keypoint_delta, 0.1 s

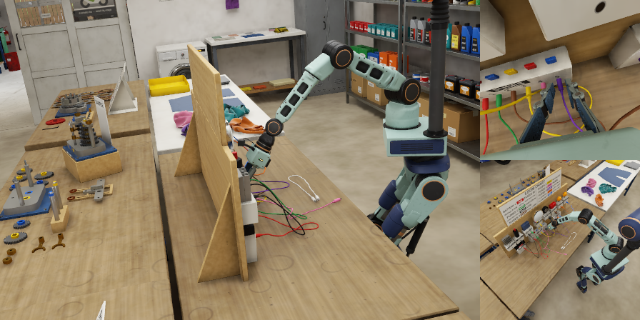R -80 785 1811, -56 82 -11, -19 0 98, 28. Base. Camera 855, -3 34 94, 100 10 0

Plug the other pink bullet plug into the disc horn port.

R507494502500500500500500500 B500500500
